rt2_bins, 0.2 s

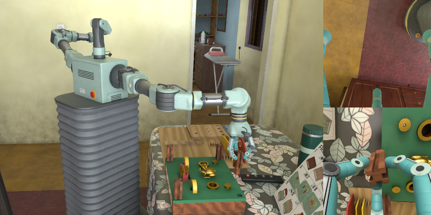R 119 -806 192, -1 -11 -99, -29 95 -10, 28, tips 0 -23 146, 18 10 146, -19 11 146. L 361 502 338, 0 0 -100, 0 -100 0, 142, tips 0 82 147, 71 -41 147, -71 -41 147. Base. Camera -886 -1298 737, 70 65 -30, 68 -73 1

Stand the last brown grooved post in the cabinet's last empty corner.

0 93 102 125 127 129 103 232 128 128 128 128 128 128 128 128 128 128 128 128 128 128 128 0 128 128 128 128 128 128 128 128 128 128 128 128
